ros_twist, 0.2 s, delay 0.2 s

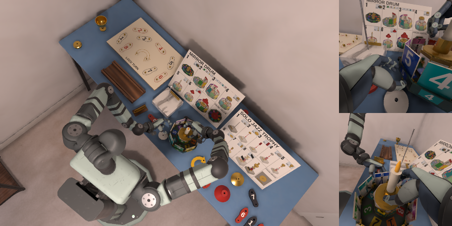R 476 -160 159, -45 32 -83, 59 81 0, 46, tips 12 10 104, 19 69 105, 5 69 105, -8 34 55. L 454 -56 55, 21 -79 -57, -97 -25 0, 36, tips 12 -15 104, 19 -64 105, 5 -64 105, -8 -34 55. Base. Camera 20 -217 1586, 32 13 -94, 59 -80 9

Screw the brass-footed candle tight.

right_twist: {linear: {x: -0.002, y: 0.001, z: 0.002}, angular: {x: 0.01, y: 0.02, z: 0.01}}
right_gripper: {position: 0.046}
right_thumb: {thumb_x: 0.000, thumb_y: 0.000, thumb_z: 0.000}
right_index: {index_x: 0.000, index_y: 0.000, index_z: 0.000}
right_middle: {middle_x: 0.000, middle_y: 0.000, middle_z: 0.000}
right_ring: {ring_x: 0.000, ring_y: 0.000, ring_z: 0.000}
left_twist: {linear: {x: 0.000, y: 0.000, z: 0.000}, angular: {x: 0.00, y: 0.00, z: 0.00}}
left_gripper: {position: 0.036}
left_thumb: {thumb_x: 0.000, thumb_y: 0.000, thumb_z: 0.000}
left_index: {index_x: 0.000, index_y: 0.000, index_z: 0.000}
left_middle: {middle_x: 0.000, middle_y: 0.000, middle_z: 0.000}
left_ring: {ring_x: 0.000, ring_y: 0.000, ring_z: 0.000}
cmd_vel: {linear: {x: 0.000, y: 0.000}, angular: {z: 0.00}}
